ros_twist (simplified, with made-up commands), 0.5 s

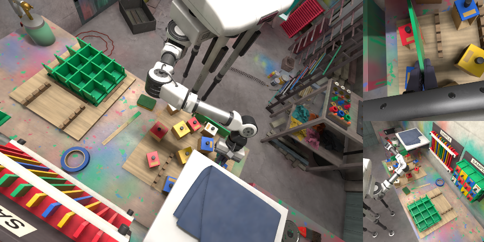R 440 593 1062, 45 31 -84, 49 -87 -6, 5. Base. Camera 748 466 1753, -38 -16 -91, -78 59 22

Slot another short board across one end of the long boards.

twist: {linear: {x: 0.081, y: -0.224, z: 0.004}, angular: {x: -0.01, y: 0.04, z: 0.07}}
gripper: {position: 0.000}
cmd_vel: {linear: {x: 0.000, y: 0.000}, angular: {z: 0.000}}
